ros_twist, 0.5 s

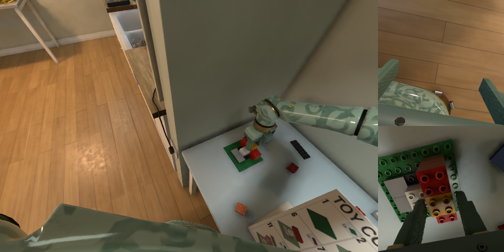R 487 -209 804, -9 -6 -99, 56 -83 0, 41. L -59 315 513, -20 30 -93, 84 55 0, 110. Base. Camera 139 12 1362, 58 10 -81, 16 -99 0

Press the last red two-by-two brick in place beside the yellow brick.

right_twist: {linear: {x: -0.005, y: -0.019, z: 0.068}, angular: {x: 0.02, y: -0.02, z: 0.04}}
right_gripper: {position: 0.052}
left_twist: {linear: {x: 0.000, y: 0.000, z: 0.000}, angular: {x: 0.00, y: 0.00, z: 0.00}}
left_gripper: {position: 0.110}
cmd_vel: {linear: {x: 0.000, y: 0.000}, angular: {z: 0.000}}
